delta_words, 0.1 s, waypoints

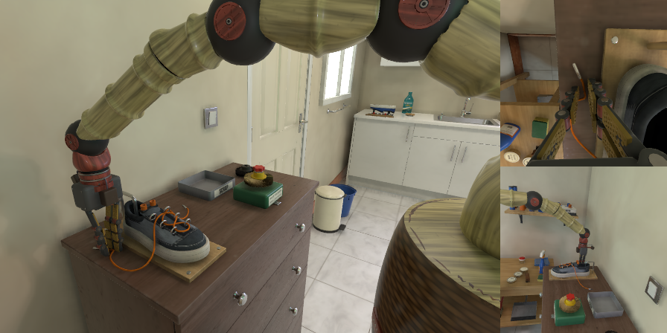R -350 420 579, 1 100 0, 48 0 88, 16. Base. Camera 440, 0 33 94, 100 -1 0

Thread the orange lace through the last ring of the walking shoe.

R right 2 down 8 tipaway 0 close 7 B500500500
